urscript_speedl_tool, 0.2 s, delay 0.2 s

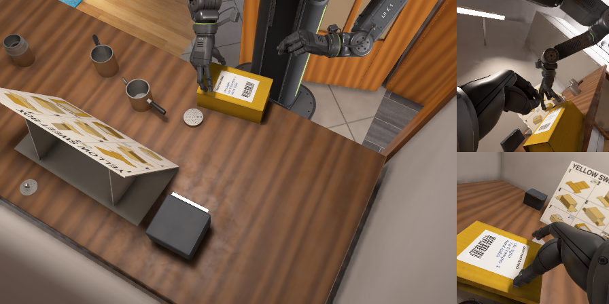R -13 878 634, 33 93 -17, -42 -2 -91, 81, tips 13 -11 103, 20 87 105, 5 90 105, -8 34 56, -18 33 50. L 168 830 687, -83 55 -10, 54 84 7, 0, tips 13 -37 102, 20 -43 105, 5 -41 105, -8 -35 51, -18 -34 46. Base. Camera 1758, 2 91 42, 100 -3 0

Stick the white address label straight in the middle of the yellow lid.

speedl(in_tool([0.011, -0.006, 0.029, 0.11, -0.26, -0.22]), a=5) # right
rq_move(0) # right
set_thumb([0.000, 0.000, 0.000]) # right
set_index([0.000, 0.000, 0.000]) # right
set_middle([0.000, 0.000, 0.000]) # right
set_ring([0.000, 0.000, 0.000]) # right
set_little([0.000, 0.000, 0.000]) # right
speedl(in_tool([0.000, 0.000, 0.000, 0.00, 0.00, 0.00]), a=5) # left
rq_move(255) # left
set_thumb([0.000, 0.000, 0.000]) # left
set_index([0.000, 0.000, 0.000]) # left
set_middle([0.000, 0.000, 0.000]) # left
set_ring([0.000, 0.000, 0.000]) # left
set_little([0.000, 0.000, 0.000]) # left
set_base([0.000, 0.000, 0.00])
